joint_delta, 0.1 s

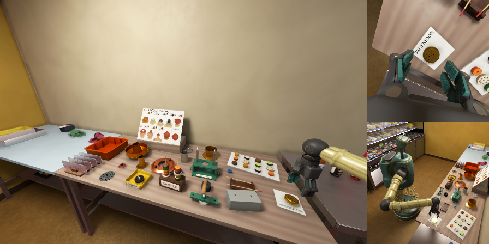R joints 146 89 39 104 -88 -94 -68, 584 -653 925, 0 1 -100, 99 -12 0, 74. Torso joints 560. Base. Camera 143 -12 1452, 94 -8 -32, -8 -100 0

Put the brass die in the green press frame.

R477509478501476540488500 B500500500
